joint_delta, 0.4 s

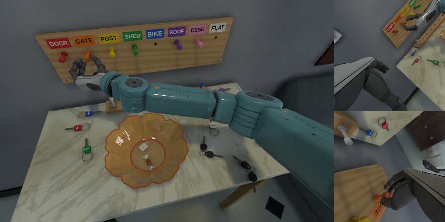R joints 75 9 -77 87 -16 -30 -32, 650 123 236, 97 15 21, -9 96 -27, 22, tips 15 28 124, 24 65 125, 6 65 125. L joints 82 92 -54 121 86 -70 23, 451 400 240, -1 0 -100, -99 15 1, 96, tips 15 12 123, 21 -106 124, 4 -106 125. Torso joints 233. Base. Head -13 49. Camera 176 -17 503, 64 -14 -75, -22 -98 0

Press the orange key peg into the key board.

R532454488518611357482503t500499500i500502500m500501500 L500500500500500499501500
